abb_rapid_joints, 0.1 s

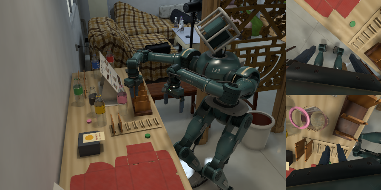R joints 95 56 -82 101 -85 101 132, 458 -281 167, 0 -1 -100, -100 -6 0, 22. L joints 105 20 -86 97 105 -97 79, 413 26 206, 0 0 -100, 0 -100 0, 110. Torso joints 300. Base. Camera 1281 943 971, -51 -71 -48, -80 60 -4
T_ROB_R: MoveAbsJ [95.3,56.3,-82.3,101.1,-85.0,101.5,132.1], vmax, fine, tool0;
T_ROB_R: g_MoveTo 22.3;
T_ROB_L: MoveAbsJ [104.8,19.5,-86.0,97.3,105.1,-97.0,79.3], vmax, fine, tool0;
T_ROB_L: g_MoveTo 110.0;
Set_torso [299.5];
Set_base [0.0,0.0,0.0];

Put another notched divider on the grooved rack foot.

T_ROB_R: MoveAbsJ [95.5,46.5,-82.8,88.2,-86.5,101.3,138.6], vmax, fine, tool0;
Set_base [-0.1,0.0,0.0];
